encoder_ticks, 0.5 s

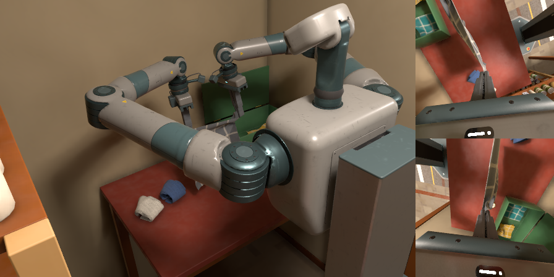R joints 102 28 -98 94 -80 99 -27, 613 -170 317, -8 -19 -98, 100 3 -9, 2. L joints 100 25 -95 94 -75 86 -38, 607 71 318, -8 -8 -99, -96 27 6, 2. Torso joints 794. Base. Camera -446 639 980, 74 -45 -50, -56 -83 -7
3206,2367,935,3117,1134,3172,1736,2,3188,2336,970,3115,1195,3029,1616,2,794,0,0,2048

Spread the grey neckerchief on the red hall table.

3154,2377,914,3158,1115,3142,1765,3,3142,2344,938,3146,1182,2986,1631,5,793,0,0,2048
